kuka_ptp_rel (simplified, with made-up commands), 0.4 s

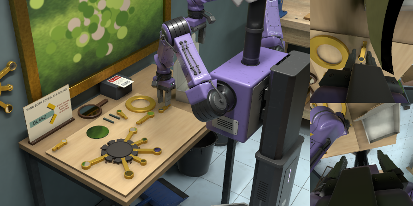R joints 156 31 65 109 0 -109 99, 355 -80 332, -1 0 -100, 0 -100 0, 94. L joints 141 -11 32 100 -4 -50 -33, 452 6 51, -1 0 -100, -100 0 1, 32. Torso joints 651. Base. Camera -541 1318 1035, 53 -67 -52, -78 -62 -1

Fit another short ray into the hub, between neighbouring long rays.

R: PTP_REL {A1 -0.27, A2 -0.12, A3 -0.09, A4 -0.28, A5 -0.12, A6 -0.02, A7 -0.17}
L: PTP_REL {A1 -0.34, A2 -0.01, A3 -0.11, A4 -0.40, A5 0.04, A6 -0.20, A7 -0.08}
SET_base({forward -1.8, left 0.0, turn_left 0.00})
